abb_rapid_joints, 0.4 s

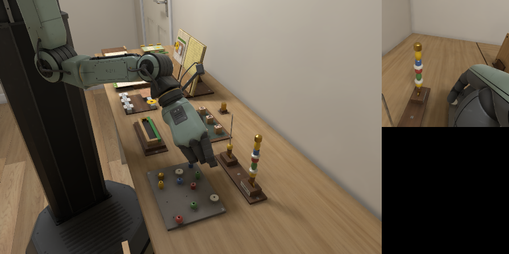R joints -25 -2 104 -19 -62 68, 582 192 78, 24 39 -89, 85 -53 0, 34, tips 21 19 138, 21 91 134, 8 53 90, -14 48 80. Torso joints 728. Camera 979 -216 528, -64 55 -54, 65 76 0
MoveAbsJ [-24.5,-1.7,104.5,-19.5,-62.4,68.3], vmax, fine, tool0;
g_MoveTo 33.9;
Set_thumb [20.7,18.5,137.8];
Set_index [21.3,90.6,133.9];
Set_middle [7.7,52.5,89.5];
Set_ring [-13.7,48.2,79.6];
Set_torso [727.8];

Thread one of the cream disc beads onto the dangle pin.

MoveAbsJ [-16.9,2.4,100.6,-12.4,-62.7,51.2], vmax, fine, tool0;
g_MoveTo 16.6;
Set_thumb [22.1,32.3,129.1];
Set_index [23.4,80.3,130.9];
Set_middle [7.9,52.3,89.7];
Set_ring [-13.7,48.5,79.5];
